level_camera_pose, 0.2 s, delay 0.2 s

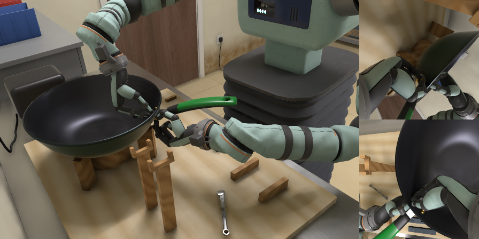R -99 380 602, 83 46 -31, -51 86 -8, 0, tips 12 34 104, 18 41 105, 3 39 105. L -83 394 603, -70 -45 55, 42 -89 -20, 0, tips 15 -29 91, 16 -45 91, 6 -36 55. Base. Camera 1397, -4 56 83, 100 7 0
R475595400583546469449586492000t500500500i500500500m500500500 L479598401430455555542411480000t500500500i500500500m500500500 B500500500

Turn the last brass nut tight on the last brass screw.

R476595400583546469449586492000t501506498i500497499 L479598401430452552537412469004t500503500i500496500m500500501
